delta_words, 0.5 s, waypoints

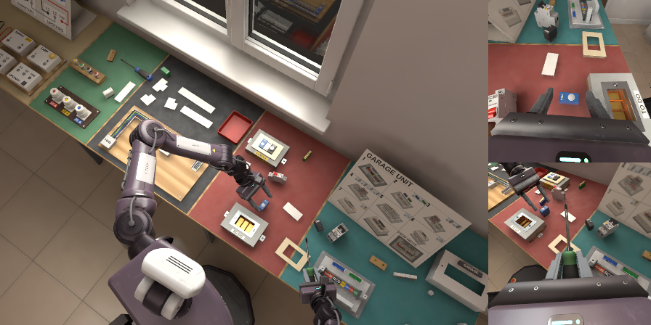R 234 1341 144, -7 71 70, 99 0 11, 26. L 84 1445 427, 53 72 -45, -65 0 -76, 64. Base. Camera 1508, 0 92 38, 100 -1 0

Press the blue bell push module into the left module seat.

R right 0 close 26 L right 2 down 18 near 2 tipaway 0 B500500500
